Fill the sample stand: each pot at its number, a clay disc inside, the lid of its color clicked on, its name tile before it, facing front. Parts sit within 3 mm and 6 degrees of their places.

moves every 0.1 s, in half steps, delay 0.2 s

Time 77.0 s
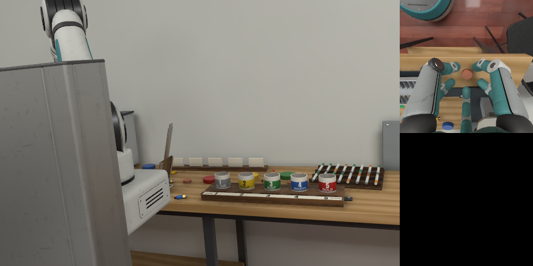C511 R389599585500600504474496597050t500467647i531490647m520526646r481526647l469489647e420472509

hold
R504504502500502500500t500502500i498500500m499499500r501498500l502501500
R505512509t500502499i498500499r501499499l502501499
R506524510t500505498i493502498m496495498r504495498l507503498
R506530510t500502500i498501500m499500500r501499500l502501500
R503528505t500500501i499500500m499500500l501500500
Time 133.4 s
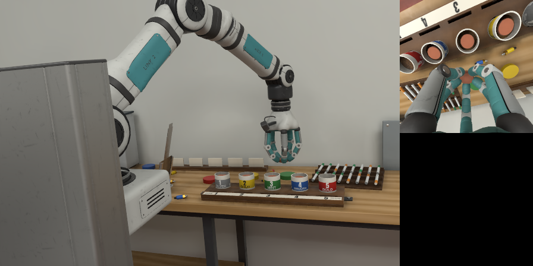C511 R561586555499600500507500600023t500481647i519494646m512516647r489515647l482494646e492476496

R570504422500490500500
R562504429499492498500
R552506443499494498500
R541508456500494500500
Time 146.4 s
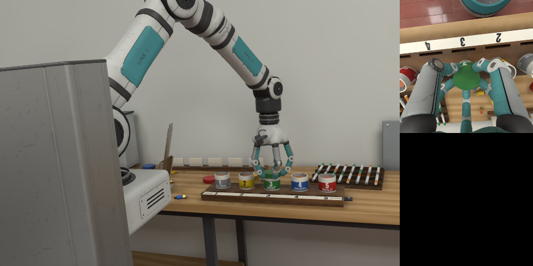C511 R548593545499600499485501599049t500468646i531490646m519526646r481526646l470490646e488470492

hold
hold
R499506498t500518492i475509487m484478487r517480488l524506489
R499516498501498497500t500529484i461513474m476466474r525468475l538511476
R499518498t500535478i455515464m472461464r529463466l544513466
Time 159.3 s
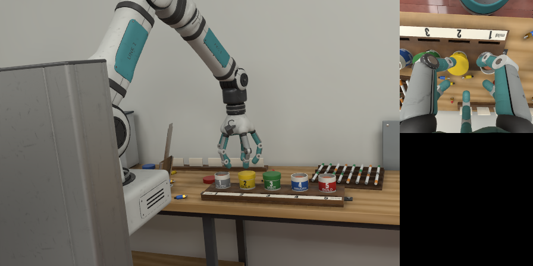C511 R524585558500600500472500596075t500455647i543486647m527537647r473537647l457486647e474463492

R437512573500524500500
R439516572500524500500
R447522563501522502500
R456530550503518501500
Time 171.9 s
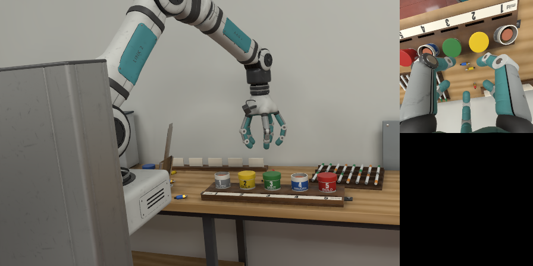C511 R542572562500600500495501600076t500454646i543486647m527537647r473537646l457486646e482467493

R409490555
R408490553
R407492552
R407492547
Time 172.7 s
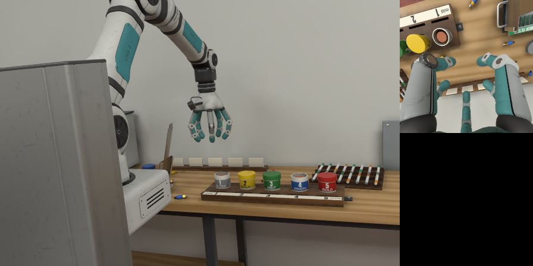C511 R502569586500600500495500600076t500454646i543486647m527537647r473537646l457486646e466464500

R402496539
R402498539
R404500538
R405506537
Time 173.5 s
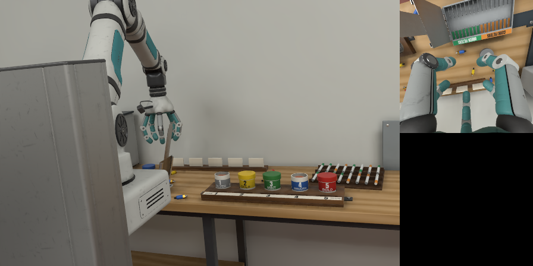C511 R460571603500600499495501600076t500454646i543486647m527537647r473537646l457486646e451468509

R449554520
R462562514
R471568510
R482562504
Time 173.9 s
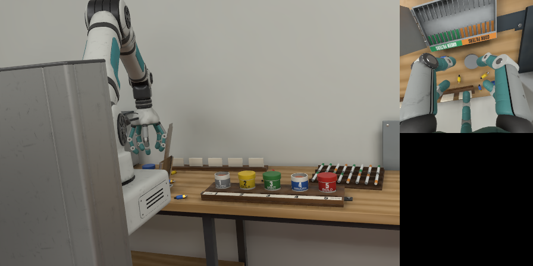C511 R447582609500600499495501600076t500454646i543486647m527537647r473537646l457486646e445474516

R491552501
R497536499
R499524498
R501512497
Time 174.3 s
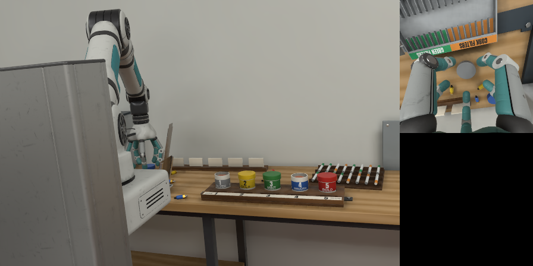C511 R443595610500600499495501600076t500454646i543486647m527537647r473537646l457486646e444481522

hold
hold
hold
hold
hold
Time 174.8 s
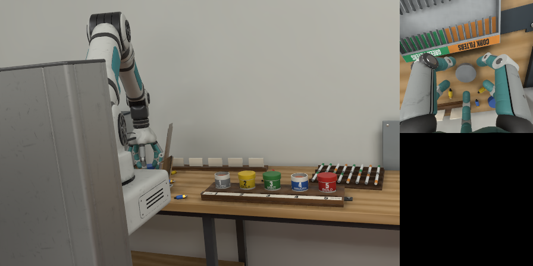C511 R443598610500600500495500600076t500454646i543486647m527537647r473537646l457486646e444482523

R503498498
R505498497
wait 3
R502502499t500503500i497501500m498497500r502498500l503501500
R504508502t500505500i496502500m497496500r502496500l504501500
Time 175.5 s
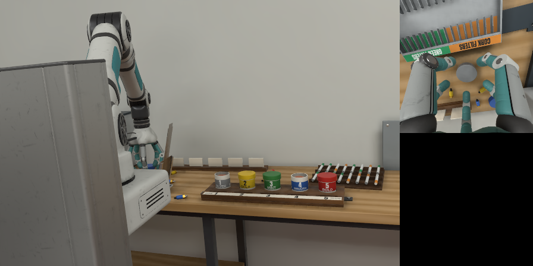C511 R444598610500600500495500600076t500454646i543486647m527537647r473537646l457486646e444482523

R509516506r502496500
R511524510t500502500i496501499m498497499r502497500l503501500
R509532506502502499500t500507498i489503497m493491497r506492498l510503498
R504532502t500500501i499500500m499500500r500501500l500500501
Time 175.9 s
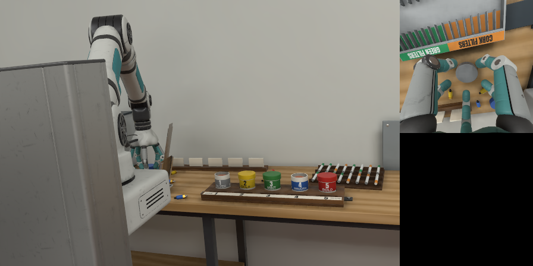C511 R445601612500600500495500600068t500458646i540487647m524533647r475534646l460487646e444484524

R502522499t500499501m501502501r499501501
R501512497t500497501r498503501l496499501
R501504497i503499501
Rm501501500
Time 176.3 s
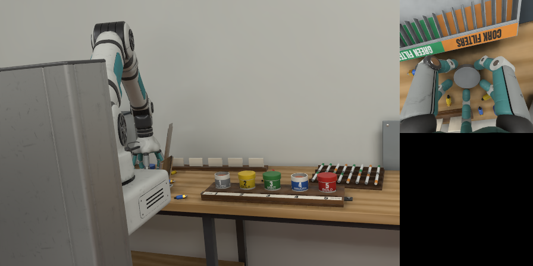C511 R445607613500600500496500600064t500460647i537488646m523532646r476533646l462488647e444488527

Ri501500500
Rt500504500i497501500m498497500r502497500l503501500
Rt500507500i494502500m496494500r504495500l507502500
Rt500510500i490503500m494491500r506492500l510503500
Rt500505500i495502500m497496500r503496500l505502500
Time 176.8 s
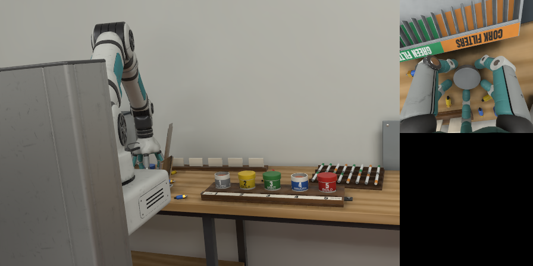C511 R445607613500600500496500600063t500461647i537488647m523532647r477532646l462488647e444488527

Ri495502500r503496500l505502500
Rt500504498i495502498m497495498r503497498l505502498
R502500499t500510496i487504495m492488495r507490495l513504495
Rt500515493i480506490m487482490r512484491l520506490
Rt500516494i478507490m486481490r512482491l521506490
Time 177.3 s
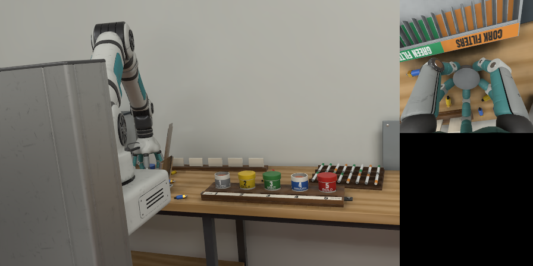C511 R445607613500600500496500600052t500467647i532490647m520528647r480527647l468490647e444488527

Ri479507490r512483491
Rt500515494
Ri480506491
hold
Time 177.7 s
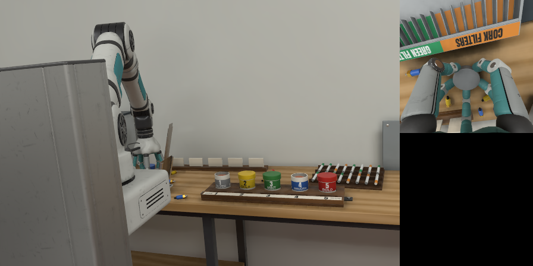C511 R445607613500600500496500600049t500468646i531490646m519526646r481526646l470490646e445488527

hold
R501492497
R502482496
R504464495500498500500
R511450491498498501500
R526438484497496502500
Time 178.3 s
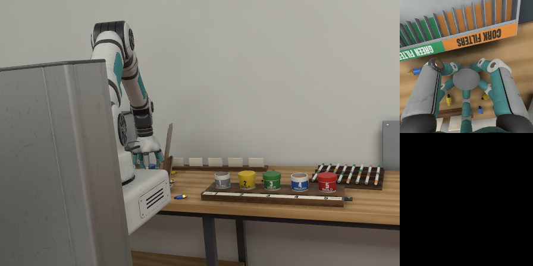C511 R446605613500600500496500600049t500468646i531490646m519526646r481526646l470490646e445488527

R544434476497494502500
R561434465497492502500
R571436459495492503500
R579440457494492501500
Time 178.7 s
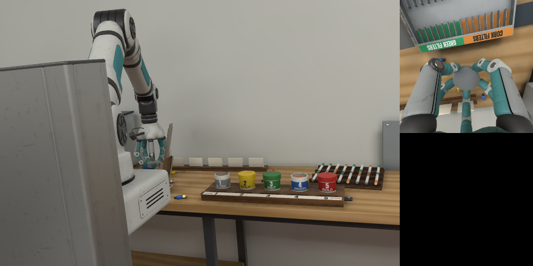C511 R452592609499600498492502600049t500468646i531490646m519526646r481526646l470490646e447481522

R581448453494492501500
R583452452494490501500
R586454452494490501500
R585456451492490502500
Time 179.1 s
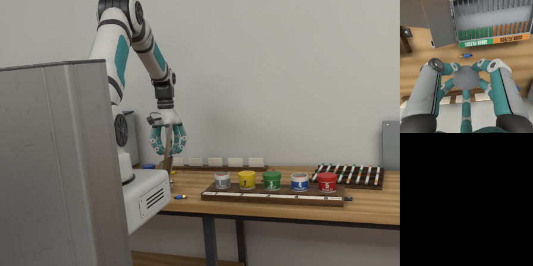C511 R469581599497600494486505599049t500468646i531490646m519526646r481526646l470490646e454473514

R586458450492490502500
R586462450494490501500i479505491l520507491
R583468447495490503500
R577480446495492503500
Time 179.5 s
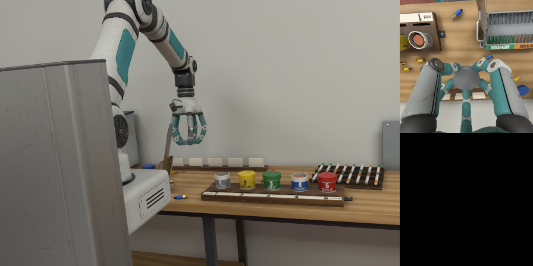C511 R488571589496599489478510597049t500468646i531490646m519526646r481526646l470490646e460468507

R571490447494494501500
R559504447494494501500
R550516448496492500500
R540530450496494500500
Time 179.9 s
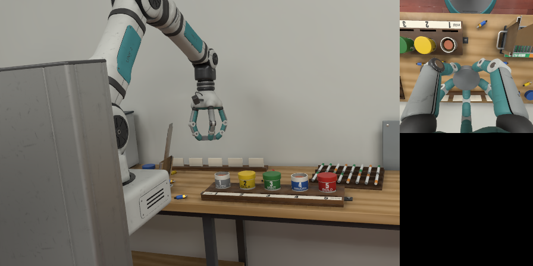C511 R504568578495599485472513595049t500468646i531490646m519526646r481526646l470490646e466466502

R527540453496494500500
R516554457497494502500
R510560459497494502500
R504556467
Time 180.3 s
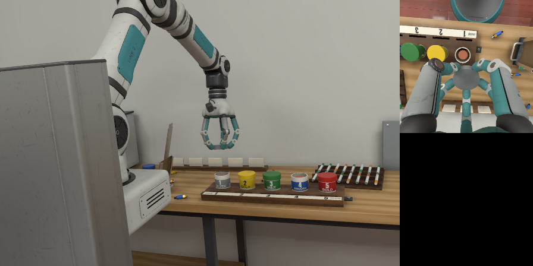C511 R511576568495598482467515593049t500468646i531490646m519526646r481526646l470490646e470466500

R497546476499498498500
R497532483499498498500
R497520488
R499510494
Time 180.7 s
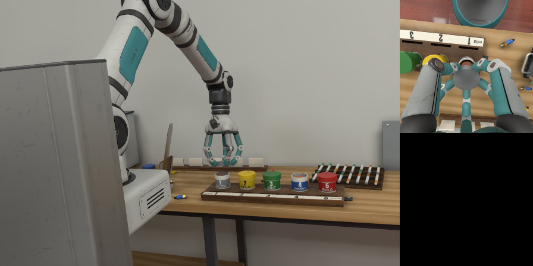C511 R512587561495598480464517592049t500468646i531490646m519526646r481526646l470490646e472468501

R500504496l521506491
hold
hold
hold
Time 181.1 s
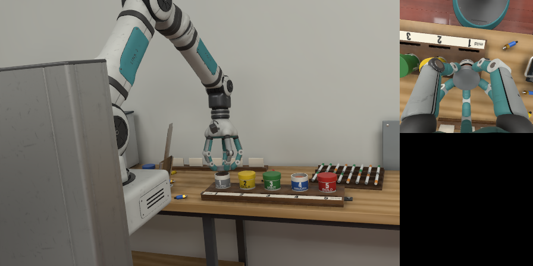C511 R511590561495598480464517592049t500468646i531490646m519526646r481526646l470490646e473468502

R499504498
R498510497501500502500
R497510495
R499506494
R498504489504500500500
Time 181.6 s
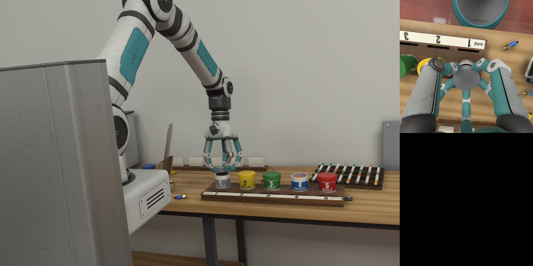C511 R511591560494598480464516592049t500468646i531490646m519526646r481526646l470490646e473469502

R497502488510500497500
R498502489519500493500
R499504491526500493500
R500504493523500495500
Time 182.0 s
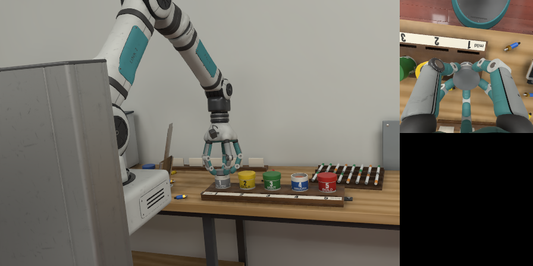C511 R511592559496599485464512593049t500468646i531490646m519526646r481526646l470490646e473467501

R501504497514500496500
R500502500508500498500
hold
hold
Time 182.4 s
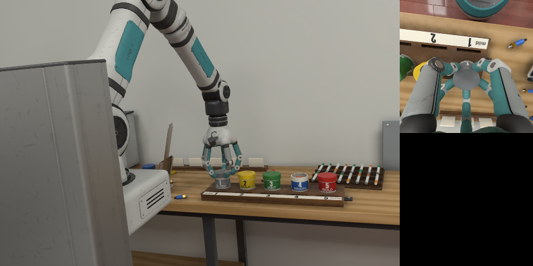C511 R511594559500600499465500593049t500468646i531490646m519526646r481526646l470490646e471463495

R501498497
hold
hold
hold
R499500498
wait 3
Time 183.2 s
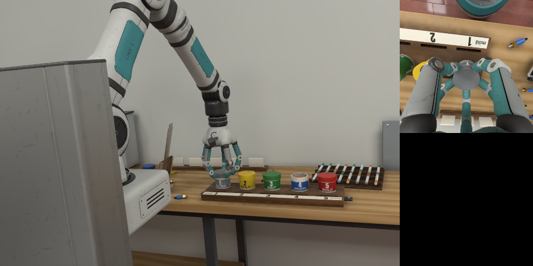C511 R511594559500600500465500594049t500468646i531490646m519526646r481526646l470490646e470463495

R501508497t500524488i468509482m479473481r519474483l532509481
R501516497t500534478i456513467m472463466r526463468l544513466
R501518497t500535477i456513466m471462465r527463467l545514465
R501522497i455513466r527462467l545514465
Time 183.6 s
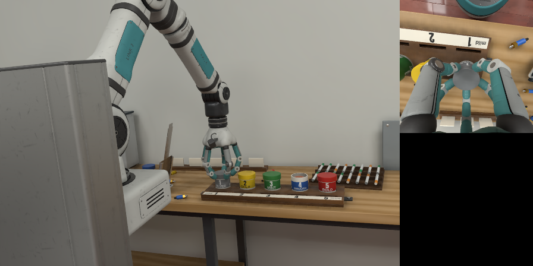C511 R511595559500600500465500594048t500468646i530490646m519526646r481526645l470490646e471463495

R501522497t500535478i455514466m472461465r528462466l545515465
Rt500528485i464511477m477468476r522469477l537512476
R501512497t500510496i486504494m491488494r509488494l514504494
R501504497t500499500i499500500m499500500r500499500l500500501
R501502497i500499500m499500500r499500500
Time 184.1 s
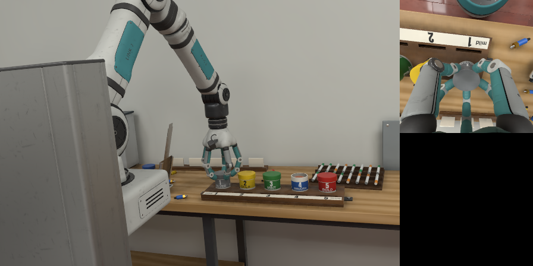C511 R511595559500600501465499594047t500469645i530491645m519526645r482526645l470491645e471464496

Rt500499500m499500500l500499500
Ri500500499m500500499r500500499l500500499
Rt500498500i502500500m501501500r499502500l498499499
Rt500495500i505498500m503504500r497504500l495498499
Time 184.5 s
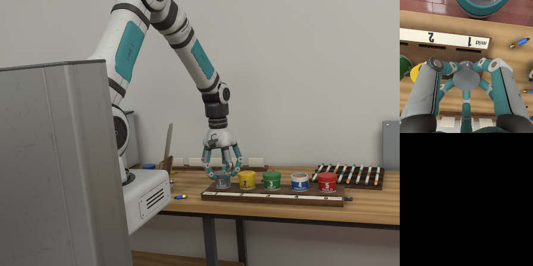C511 R511595559500600500465500594052t500467646i532490646m520528646r480528646l468490647e471463495

Rt500493501i506498501m504505501r496505501l494498501
Rt500496501i504498501m503504501r497503501
Rl498499501
R499490498
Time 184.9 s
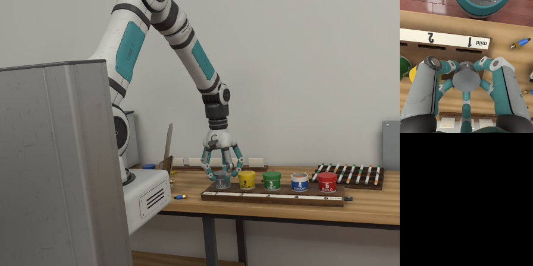C511 R511596559500600500465500594060t500462646i536489646m522531646r478531646l464488646e471464496

R499480498
R499464498
R501450497500502500500t500498500i502499500m501501500r499501500l498500500
R500430500500506500500t500494500i505498500m503504500r497504500l495499500
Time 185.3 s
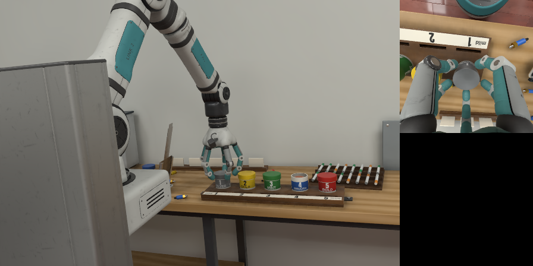C511 R511594559500600500465500594064t500460647i538488646m524533647r476532646l462487647e470463495

R497416502500510500500t500491500i508497500m505507500r495507500l492498500
R494404509503514501500t500490500i510497500m506508500r494509500l490497500
R491398512503514501500t500489500i511497500m506509500r494510500l489496500
R485402518503514501500t500489500i511496500m507509500r493510500l489496500
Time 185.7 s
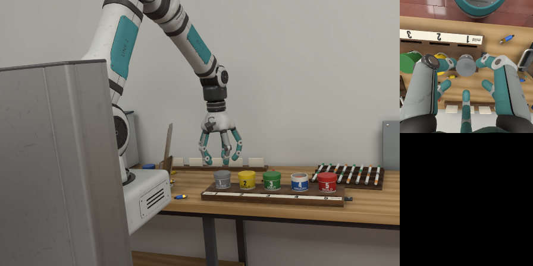C511 R510580559500600500468500595073t500455647i542486646m526536647r474535647l458487647e466458488

R481410526503514501500t500492500i508497500m505507500l491497500
R476424533501514502500i505498500
R472438538501514502500
R466456544503512501500l499500500
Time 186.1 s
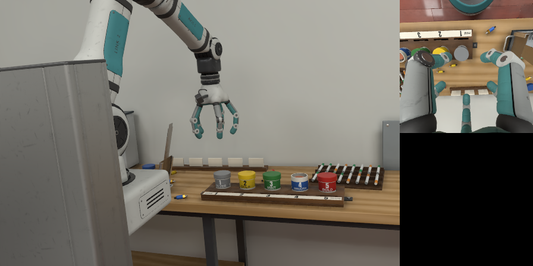C511 R507559564500600503479497598099t500442647i554482647m534546647r466546647l446482647e461454482

R461470552503512501500
R455484560503512501500
R448496569503512501500
R448504572503512501500
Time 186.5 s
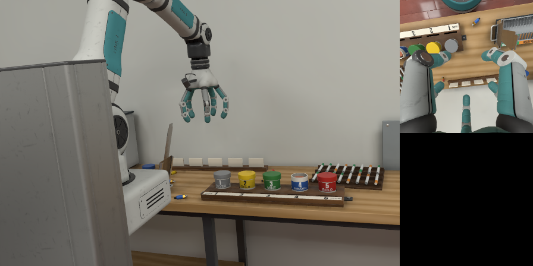C511 R500549574500600504489496599102t500441647i556482646m535547647r465548647l443482647e459454484

R450510568503512501500
R460516553503510501500
R472520538503506501500
R485518521503504501500
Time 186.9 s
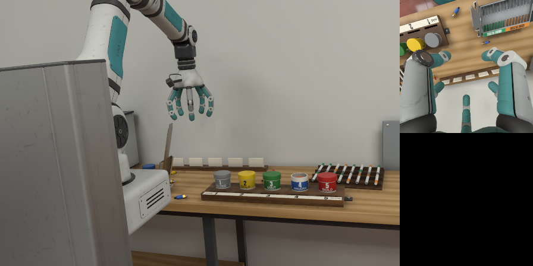C511 R489549589500600505498495600102t500441647i556482646m535547647r465548647l443482647e457458493

R492516510
R498510501
R501506497
hold
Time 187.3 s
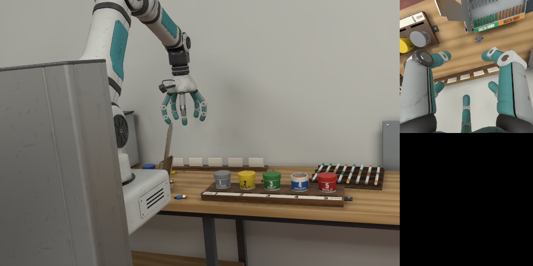C511 R484554596500600506502494600102t500441647i556482646m535547647r465548647l443482647e457461498

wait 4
R502498496
hold
hold
hold
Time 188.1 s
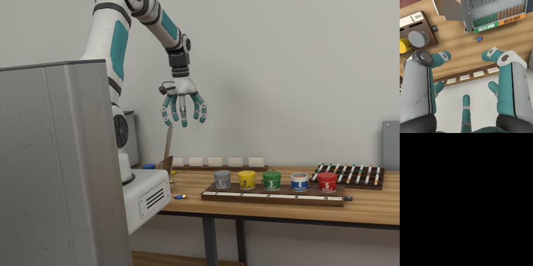C511 R484555596500600506502494600102t500441647i556482646m535547647r465548647l443482647e457461498

B500504500
B500516500
B499531500
B499542500
B499544501
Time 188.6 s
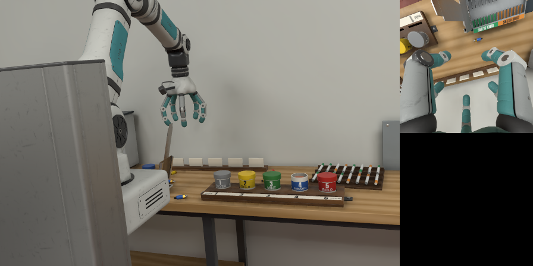C511 R483555596500600506502494600102t500441647i556482646m535547647r465548647l443482647e455461499

B499538501
R505498497500502500500 B500525500
hold
hold
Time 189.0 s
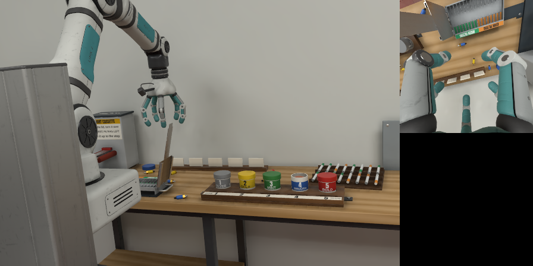C511 R464555603500600506501494600102t500441647i556482646m535547647r465548647l443482647e438461505

hold
R498496497
hold
hold
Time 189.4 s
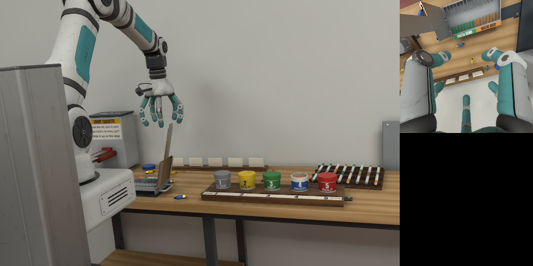C511 R464555604500600506502494600102t500441647i556482646m535547647r465548647l443482647e436461506

hold
hold
R498504501
R494512509
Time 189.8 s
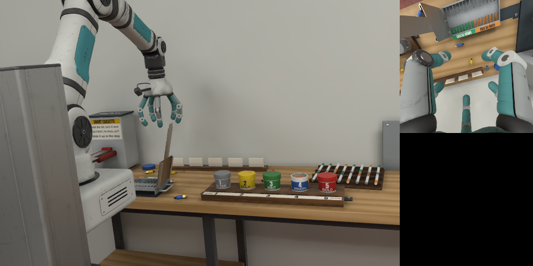C511 R463554604500600506502494600102t500441647i556482646m535547647r465548647l443482647e436461506

R485524518
R478534530
R469548542
R463560551
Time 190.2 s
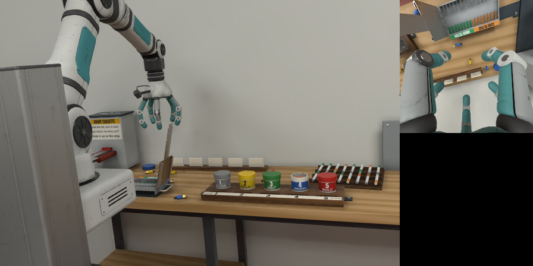C511 R461557606500600506502494600102t500441647i556482646m535547647r465548647l443482647e436463509

R460570557
R456574559
R455574560
R456574562
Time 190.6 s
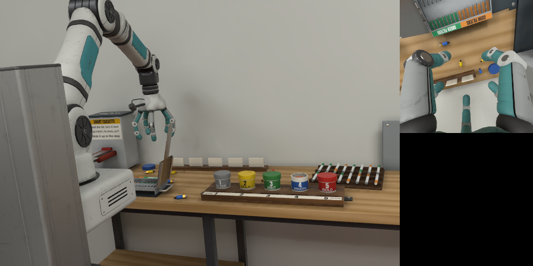C511 R454570617500600506502494600102t500441647i556482646m535547647r465548647l443482647e435471520

R456570559
R461564554
R468552543
R476542533
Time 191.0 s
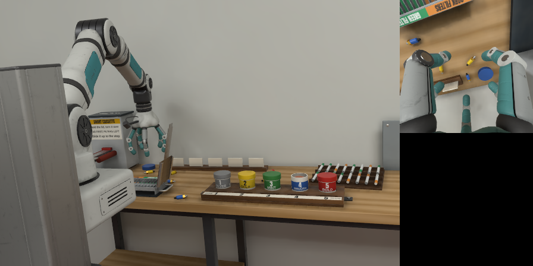C511 R444587631500600505502495600102t500441647i556482646m535547647r465548647l443482647e432486533

R483528522
R489518513
R495506508
R498502501
